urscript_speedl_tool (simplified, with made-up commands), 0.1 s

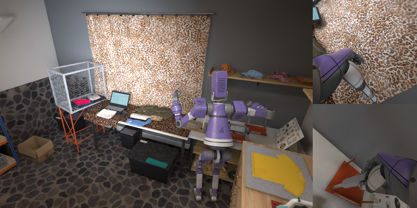R 1162 1109 1995, 28 95 -11, 48 -4 88, 22, tips 15 29 124, 24 68 125, 6 63 125, -10 43 56. L 311 883 2189, 77 2 63, 64 0 -77, 96, tips 15 12 123, 21 -106 124, 4 -106 125, -13 -107 122. Base. Camera 1340, 0 43 90, 100 -1 0

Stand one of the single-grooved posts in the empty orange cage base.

right: speedl(in_tool([0.002, 0.002, 0.024, 0.00, 0.00, 0.00]), a=5)
right: rq_move(236)
right: set_thumb([0.000, 0.000, 0.000])
right: set_index([0.000, 0.000, 0.000])
right: set_middle([0.000, 0.000, 0.000])
right: set_ring([0.000, 0.000, 0.000])
left: speedl(in_tool([0.000, 0.000, 0.000, 0.00, 0.00, 0.00]), a=5)
left: rq_move(0)
left: set_thumb([0.000, 0.000, 0.000])
left: set_index([0.000, 0.000, 0.000])
left: set_middle([0.000, 0.000, 0.000])
left: set_ring([0.000, 0.000, 0.000])
set_base([0.000, 0.000, 0.00])
